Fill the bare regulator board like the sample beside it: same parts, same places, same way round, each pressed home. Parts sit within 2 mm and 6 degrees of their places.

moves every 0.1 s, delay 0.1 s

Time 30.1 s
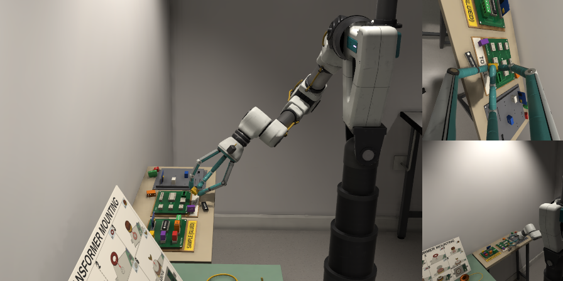C519 R487669624434572476434461564024t500482700i517511700m516491681e589616715

R473492481534472509500e449492485
R473492481534472508500e450490484
R473493481534472507500e451488482
R473493481534472506500e452487481
R473494481534472506500e453485480
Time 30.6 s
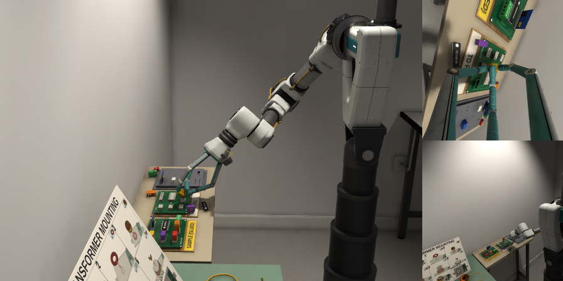C519 R476666618434573485425435511024t500482700i517511700m516491681e568614709

R474494481534471505500e455483480
R475495482534471505500e456481479
R477496483535471504500e458479479
R479498484535472503500e460478478
R481499485534472502500
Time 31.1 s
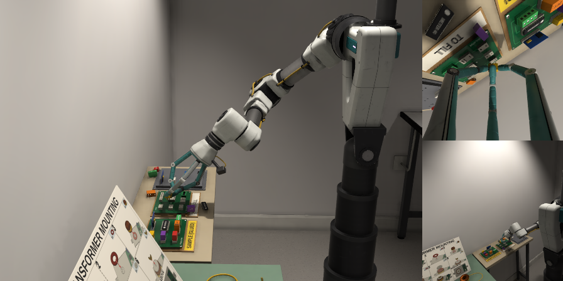C519 R466665612433574493437439452024t500482700i517511700m516491681e550608700

R485501489531475501500
R489503491527478501500
R494506495519484500500
R497508497512490500500
R500506498506495500500
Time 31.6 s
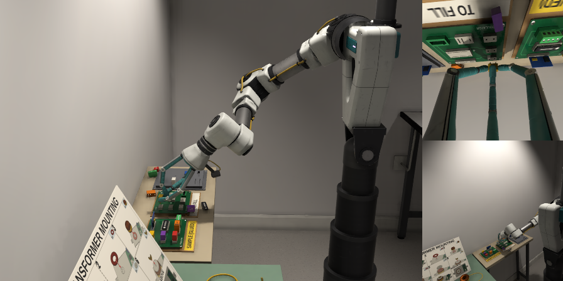C519 R460667609433574501458463417024t500482700i517511700m516491681e539601693

hold
hold
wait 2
R501500500
R500501500499500501500
R500503501
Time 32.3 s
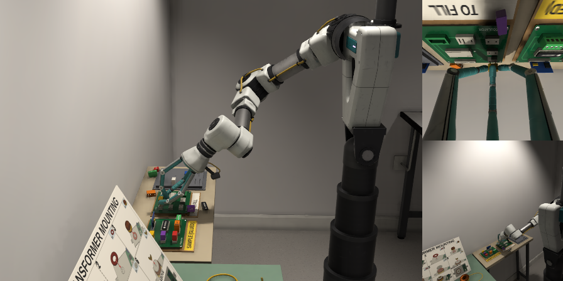C519 R460668609433574502460466415024t500482700i517511700m516491681e538601692

R500504500
R501505500
R501505499
hold
hold
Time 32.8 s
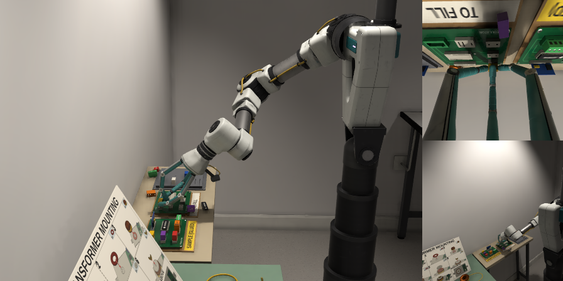C519 R460670609433574501460465415024t500482700i517511700m516491681e539602692

R501500499
hold
hold
Rt500488500i504502500
Rt500486499i506503500
Rt500486499i507504500
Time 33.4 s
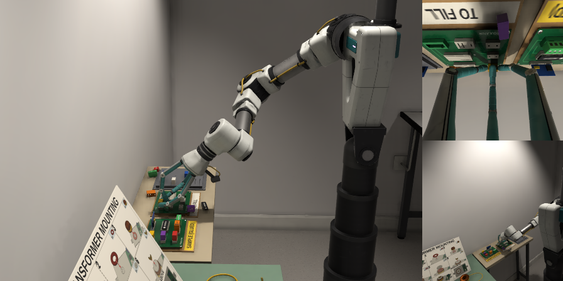C519 R460671609433574501460465415030t500476700i518511700m516491681e539602692

Rt500499500i502501500
Rt500506501i499499500
Rt500507501
Rt500504500
hold
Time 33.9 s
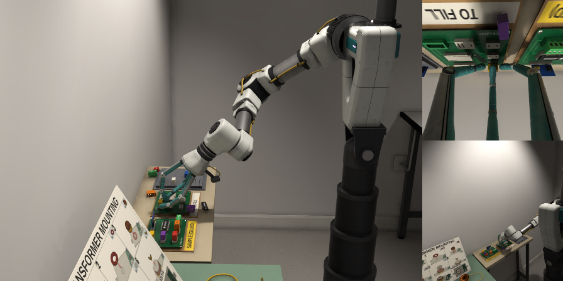C519 R460671609433574501460465415033t500475700i521513700m516491681e539602692

hold
R499496499501500498500
R496494499501500495500
R490493498501500491500
R486494498501500488500e483482494
R486496498501500488500
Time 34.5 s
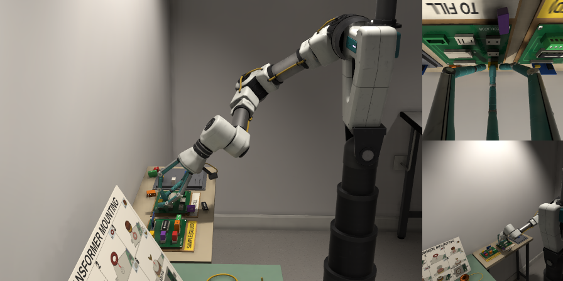C519 R458670609437578502458468415032t500475699i521513700m516491681e537600691

R488497498500500490500
R493501498
R497505499500500497500
R499509499
R500512500m500500501
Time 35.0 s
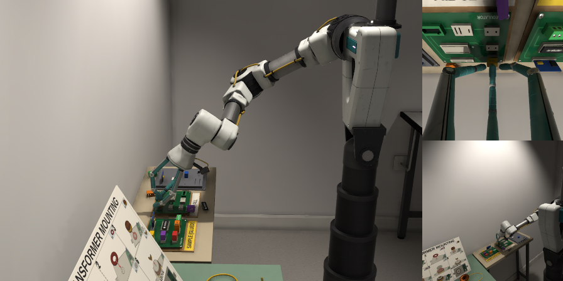C519 R455670609445584502455472415033t500475699i521513700m516491680e533596689

R501514500m499500503
R502515500m499501506
R502515500m501500505
R502513501m504500504
R502508501m506500503
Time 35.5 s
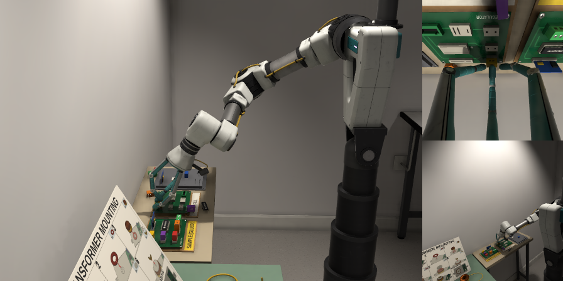C519 R454671608445584501455472415032t500475699i521513700m515490678e533597688

R502502501m508499502
R502496500m510499502
R502491500m509498502
R502485499m505499502
R503480499m501500500
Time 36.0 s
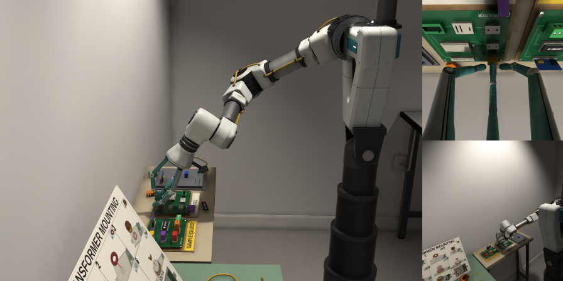C519 R455669609446584502455473415036t500475699i521513700m521490682e532596689

R502481499m494501500
Rm494501499
Rm496501499
Rm498501500
R500498499
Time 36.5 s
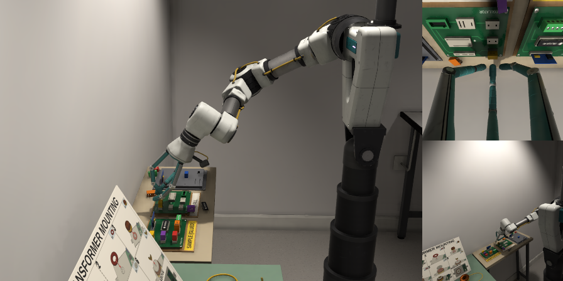C519 R455665609446584502455473415033t500475699i521513700m517491681e532594690

Rm499500500
hold
R501499499
R501496499500499500500m463522519e498494502
R502491499501497499500
R503486500502490496500
R507483500503479493500
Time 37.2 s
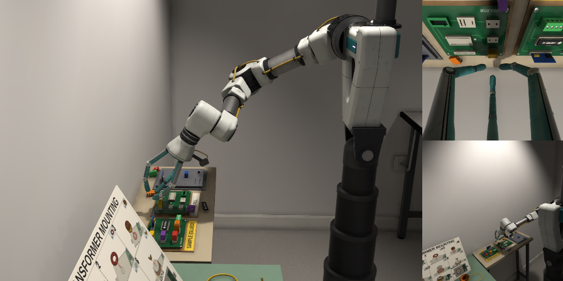C519 R455663609446584501456473414033t500475699i521513700m483510699e531593690

R513484500504469490500m498501500
R518487501504461489500
R524492500503456489500
R526496500501454491500
R528499500499453493500
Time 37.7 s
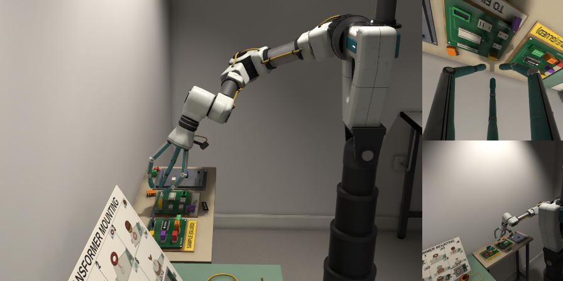C519 R461659608460591484496481402036t500475699i521513700m479513700e531583698

R529501499497453495500e509475526
R530503499495452497500e509478523
R530505499493452500500e510481521
R529506499491453502500
R527508500489454504500
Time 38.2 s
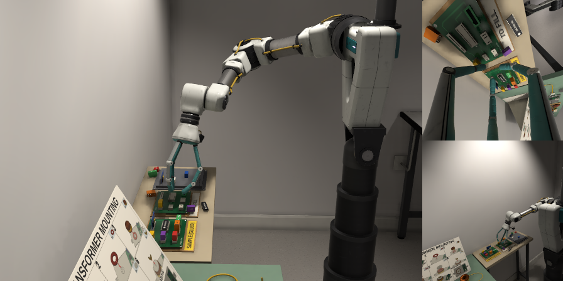C519 R474661606483591461554476420036t500475699i521513700m479513700e535574708

R523509499487457506500
R519510500486460507500
R514510499487467507500
R509508500490476506500
R506506499493485504500
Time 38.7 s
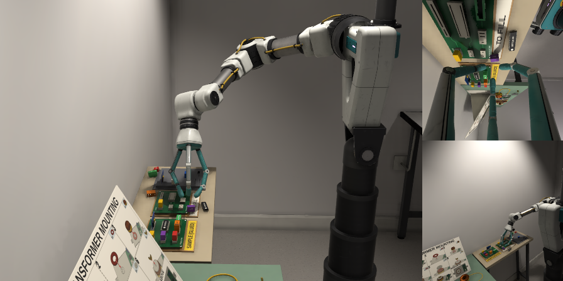C519 R483664605502582443589472464036t500475699i521513700m479513700e538573712

R503503499
hold
R501500499
hold
hold
R501503498501499500500
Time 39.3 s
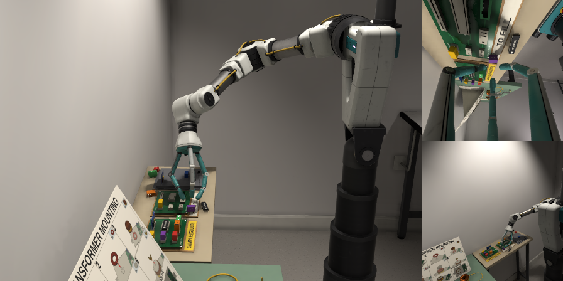C519 R484665605506579439593473474036t500475699i521513700m479513700e539576712

R501508497
R501513496501499499500
R501517495
R501516494501499499500
R502514495
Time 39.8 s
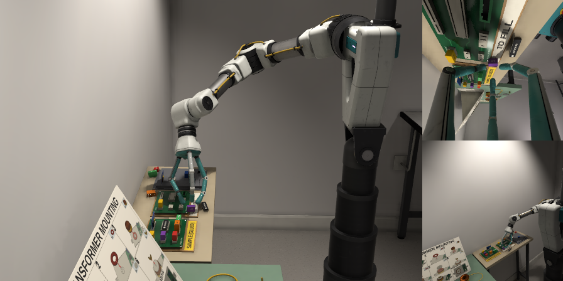C519 R484670604507580440593472475036t500475699i521513700m479513700e538577710

hold
R501504498
R501501499500500500500
hold
hold
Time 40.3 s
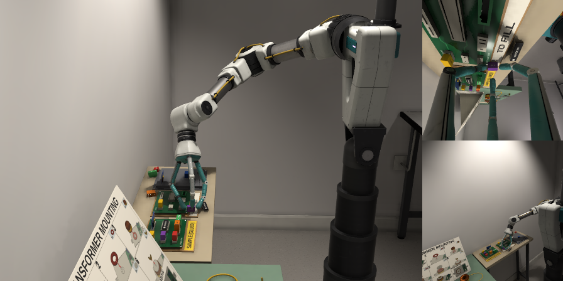C519 R484673603508580440593472475035t500477699i521513700m479513700e537579708

Rt500498501
hold
R501499499t500497501
R501498498
hold
Rt500497501
Rt500497501
hold
Rt500497500
R500499499
Rt500498500
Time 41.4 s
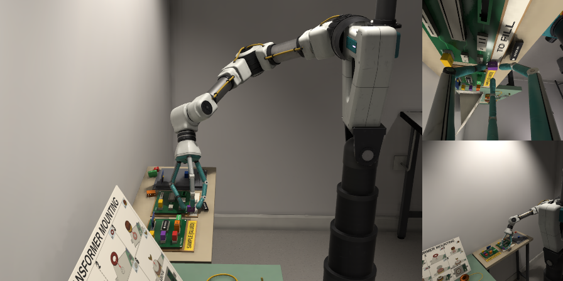C519 R485672603508580440593472475037t500475700i521513700m479513700e537579708

hold
Rt500506500i498499500
Rt500510500
Rt500509499
Rt500500499
Rt500494500i499499500
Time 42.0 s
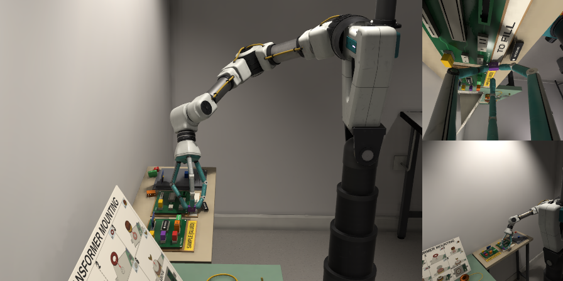C519 R484672603508580440593472475030t500483699i520512700m479513700e537579708

Rt500490500i498498499
Rt500496501i499499500
Rt500501500
Rt500504500i501500500
hold
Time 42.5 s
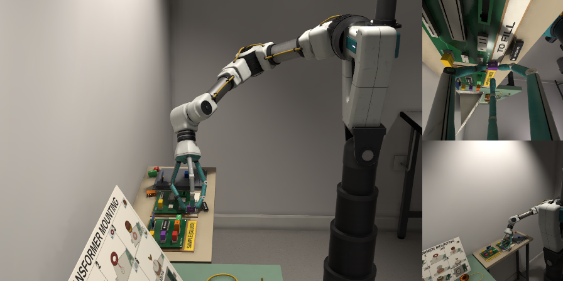C519 R484672603508580440593472475033t500477700i519511700m479513700e537579708

Rt500501500
hold
Rt500499500
hold
hold
Rt500504500i498499500
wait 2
Rt500503500i498499500
Rt500504500i497498500
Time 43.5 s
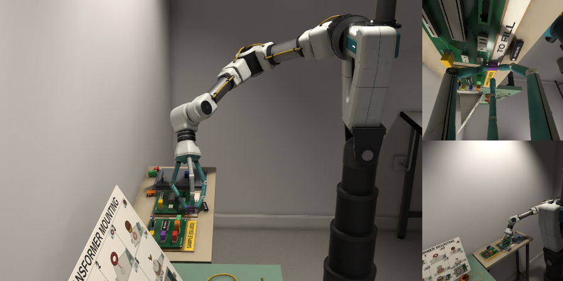C519 R484672603508580440593472475030t500481700i518511700m479513700e537579708

Rt500505500i496497500
Rt500504499i495496499
Ri494494498
Rt500502498i494493497
hold
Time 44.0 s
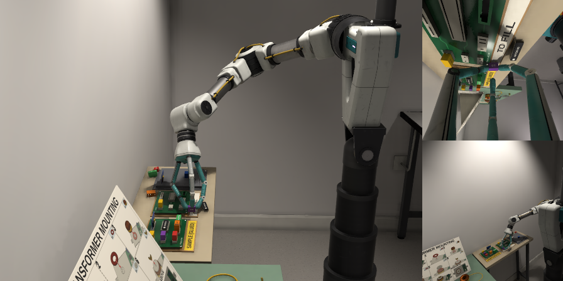C519 R484672603508580440593472475029t500483700i517511700m479513700e537579708

hold
hold
R501493499e499494502
R501488499501501500500
R501483499503506499500
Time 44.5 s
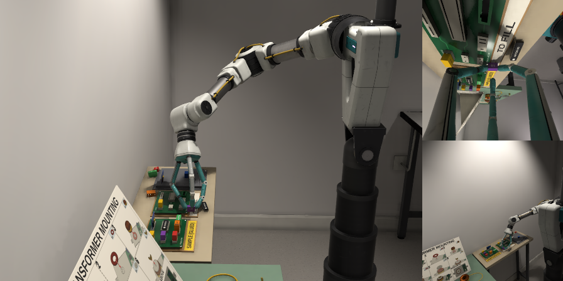C519 R484672603508580440593472475029t500481699i516510699m479513700e537579708

R501482499507514497500
R498482499510524496500
R495484499512533496500
R492487500513539496500
R490490499512543497500
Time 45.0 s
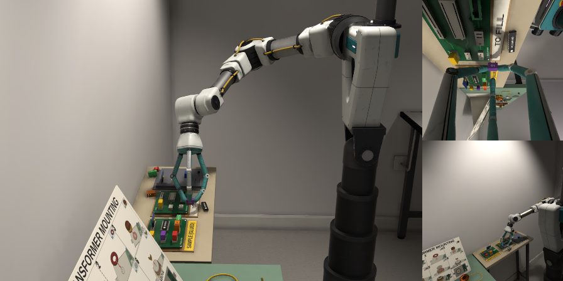C519 R483666604500585447584472454029t500481699i516510699m479513700e537574710

R488492499510545499500
R487494499507546501500
R487495500505546503500
R486495500503546505500
R487497500501546507500
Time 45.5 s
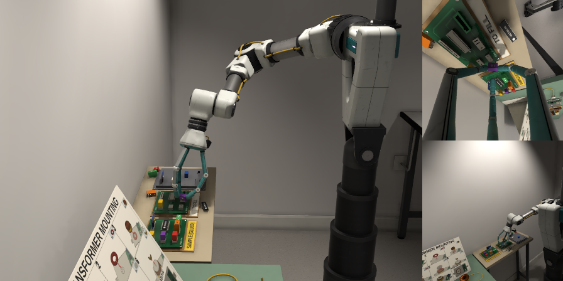C519 R477664606476591467543479412029t500481699i516510699m479513700e536578708

R487499500499546509500
R488501500496545511500e503535479
R489502500494544513500
R491504499493540514500
R495506499493535513500
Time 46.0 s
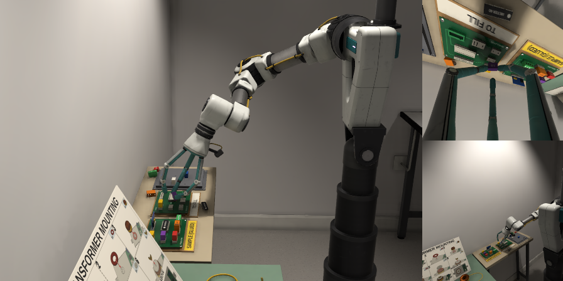C519 R470664608452587488487479403029t500481699i516510699m479513700e537591700

R497508499495525510500
R500508499497515507500
R500506499498507504500
R501504499499503502500
hold
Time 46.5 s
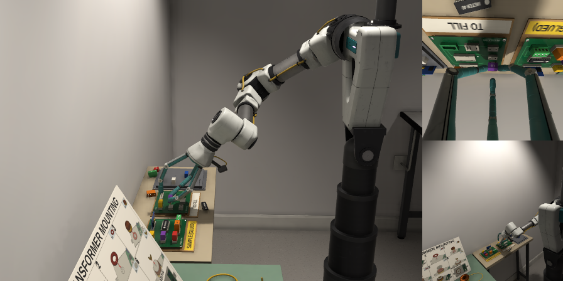C519 R467667608439580501459470414029t500481699i516510699m479513700e539601693

hold
hold
hold
R501501499501499500500
R501502499502498500500
R501504499
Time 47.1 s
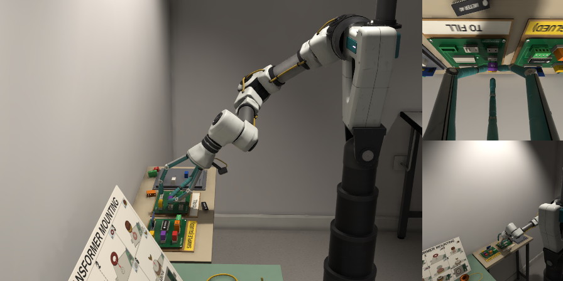C519 R467667608439579501459469414029t500481699i516510699m479513700e539602693

R501504499
R501505499
R501505499
hold
hold
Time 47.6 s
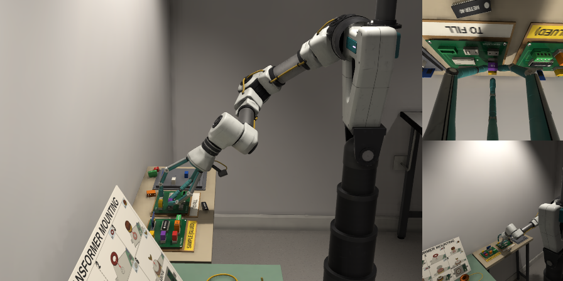C519 R467670608439579501460470413029t500481699i516510699m479513700e540603693

R501500499
hold
hold
Rt500492500i507504500m512493500
Rt500488500i510506500
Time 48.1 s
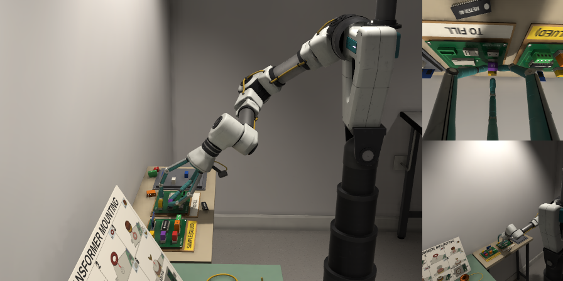C519 R467670608439579501460470413029t500481699i516510699m479512700e540603693

Rt500486500i512508500
Rt500499500i502501500
Rt500505500i496497500
Rt500507500
hold
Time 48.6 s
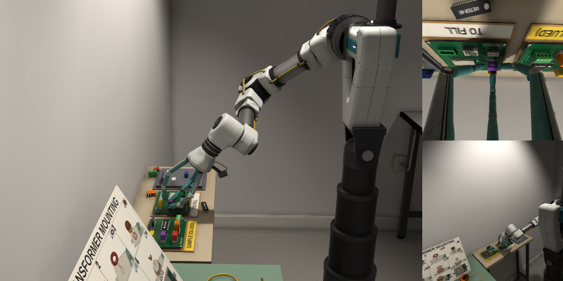C519 R467670608439579501460470413030t500473699i523514699m491506700e540603693

Ri499499500
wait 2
R502498500500500496500
R503497500500500492500e493489502
R504494500500500485500
R505493499499500480500
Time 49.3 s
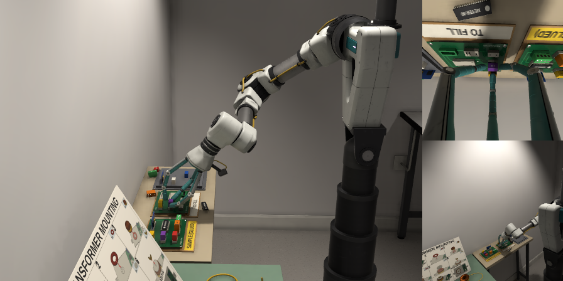C519 R468670609443582501459472413027t500475699i521513699m491506700e539602693

R507493498499500480500
R508495498499500483500
R507500498
R504504499
R503509500
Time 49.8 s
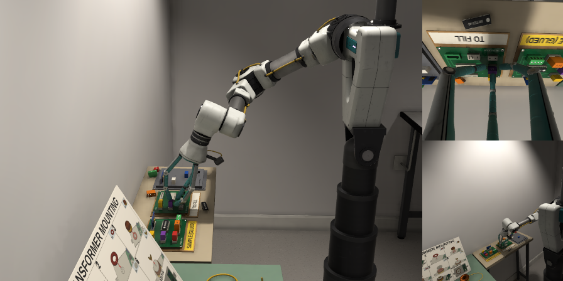C519 R471669608462592500454480414027t500475699i521513699m491506700e535596692

R502511500
R502513500
R502515500
Rm504498501
R502512501501500498500m505498502
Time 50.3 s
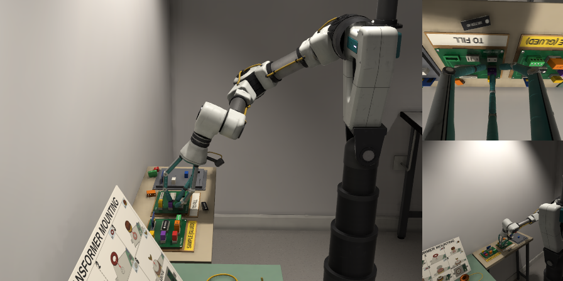C519 R471671608461592500454480414029t500475699i521513699m489506698e535597691

R502507501m507497502
R501502501m510496502
R501496501m510496502
R501493501m510497501
R502493500m508497499
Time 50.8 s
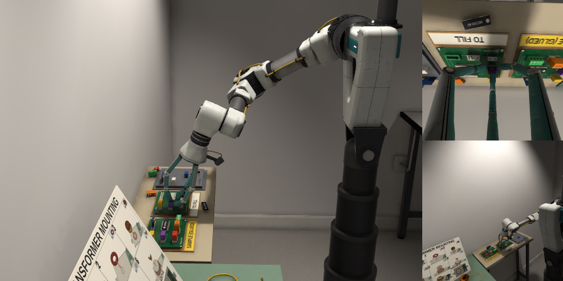C519 R471669608462592500454481414026t500475699i521513699m492505702e535597691

R502495500m505497496
Rm495502497
Rm493503498
Rm494502500
Rm497501501
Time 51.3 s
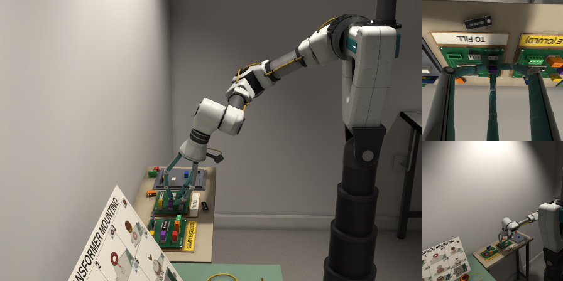C519 R471668608463593500453481413026t500475699i521513699m493505698e534596692

R501498499
R501495499501498500500
R500491500502495501500
R500488504505486501500
R499487510509477502500
R497488518513469502500e497473521
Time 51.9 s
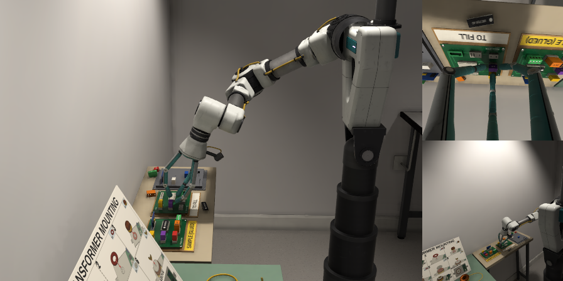C519 R471666609462593500458483411027t500475699i521513699m491506699e534595692

R496490525516464502500e499469525
R495492532517461503500e503468530
R494495537518459503500
R494497541518459503500
R493498544519459502500
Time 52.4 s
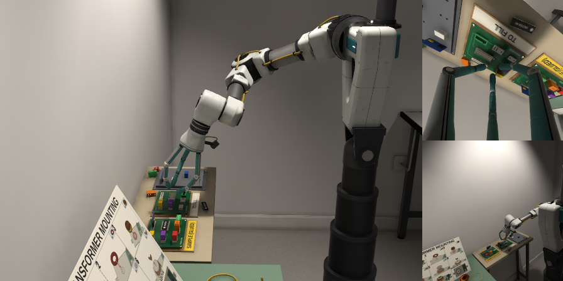C519 R469663619459591500504502400027t500475699i521513699m491506699e534584702

R493499545519459502500
R492499546519459502500
R492500548519460503500
R492501549520460503500
R492501550520460503500e520475527
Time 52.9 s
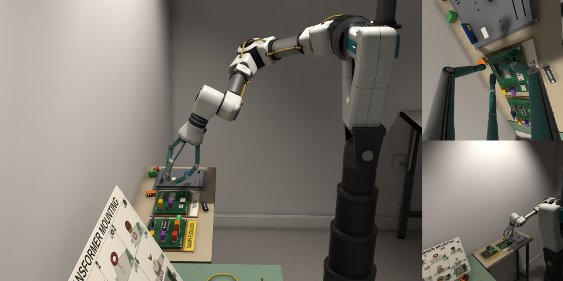C519 R466663637457590500555526421027t500475699i521513699m491506699e540574714

R492501549520460503500e520475525
R492502549521460503500e520476523
R492502549521460503500
R492503549521460503500
R492503549521461503500
